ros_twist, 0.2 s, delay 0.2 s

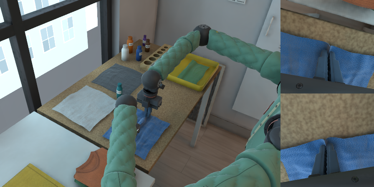R 639 95 797, 0 0 -100, -100 -3 0, 2. L 631 304 798, 0 0 -100, 100 3 0, 2. Base. Camera 225 941 1661, 38 -69 -62, -85 -52 6

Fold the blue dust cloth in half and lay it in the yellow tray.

right_twist: {linear: {x: -0.003, y: 0.001, z: 0.097}, angular: {x: 0.00, y: 0.00, z: 0.00}}
right_gripper: {position: 0.001}
left_twist: {linear: {x: -0.002, y: 0.000, z: 0.093}, angular: {x: 0.00, y: 0.00, z: 0.00}}
left_gripper: {position: 0.000}
cmd_vel: {linear: {x: 0.000, y: 0.000}, angular: {z: 0.00}}
